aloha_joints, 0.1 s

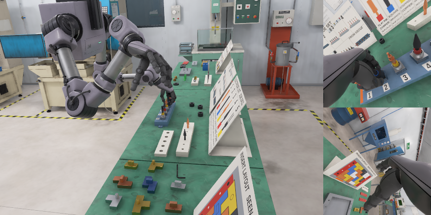R joints 25 32 122 -7 -104 -1, 483 -506 443, 2 -58 -82, 96 -23 19, 96, tips 15 -12 123, 26 105 124, 5 106 125, -16 106 122, -40 102 103. L joints -21 13 115 5 -57 11, 370 329 63, 0 0 -100, -100 -7 0, 25, tips 15 -28 124, 22 -67 125, 5 -68 125, -11 -40 63, -27 -37 56. Torso joints 613. Base. Camera 670 -1210 666, -20 90 -38, 98 19 -6
[-0.358, 0.221, 2.005, 0.093, -1.001, 0.188, 0.26, 0.015, -0.028, 0.124, 0.022, -0.067, 0.125, 0.005, -0.068, 0.125, -0.011, -0.040, 0.063, -0.027, -0.037, 0.056, 0.439, 0.559, 2.129, -0.116, -1.811, -0.026, 1.00, 0.015, -0.012, 0.123, 0.026, 0.105, 0.124, 0.005, 0.106, 0.125, -0.016, 0.106, 0.122, -0.040, 0.102, 0.103, 0.613, 0.000, 0.000, 0.000]

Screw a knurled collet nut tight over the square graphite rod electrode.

[-0.360, 0.373, 2.011, 0.420, -0.982, -0.121, 0.11, 0.017, -0.044, 0.120, 0.021, -0.059, 0.124, 0.005, -0.060, 0.122, -0.011, -0.040, 0.060, -0.027, -0.037, 0.055, 0.439, 0.557, 2.129, -0.118, -1.811, -0.027, 1.00, 0.015, -0.012, 0.123, 0.026, 0.105, 0.124, 0.005, 0.106, 0.125, -0.016, 0.106, 0.122, -0.040, 0.102, 0.103, 0.613, 0.000, 0.000, 0.000]
